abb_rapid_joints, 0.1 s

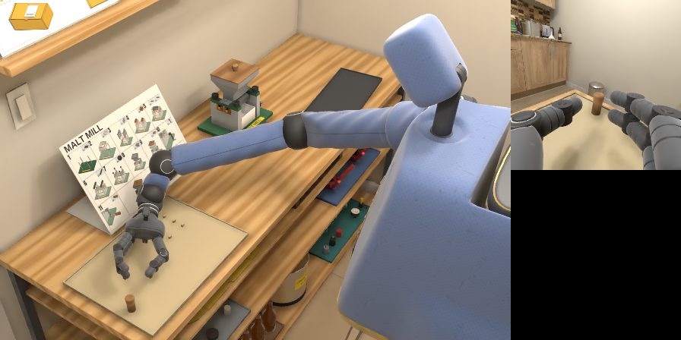R joints 60 18 -74 77 -52 45 116, 689 254 75, -50 85 -14, 85 51 9, 38, tips 0 -31 176, 15 30 178, -15 29 178. Torso joints 666. Base. Camera -146 1031 1297, 41 -67 -63, -85 -52 1
MoveAbsJ [60.2,17.5,-74.3,77.2,-52.1,45.4,116.4], vmax, fine, tool0;
g_MoveTo 38.3;
Set_thumb [0.0,-31.3,176.2];
Set_index [15.2,29.7,177.9];
Set_middle [-15.2,29.3,177.9];
Set_torso [666.2];
Set_base [0.0,0.0,0.0];

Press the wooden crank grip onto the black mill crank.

MoveAbsJ [58.5,14.9,-74.0,74.5,-51.9,45.8,119.4], vmax, fine, tool0;
Set_thumb [0.0,-31.1,176.1];
Set_index [15.2,29.7,178.6];
Set_middle [-15.2,29.1,178.4];
Set_base [-0.1,-0.1,0.0];
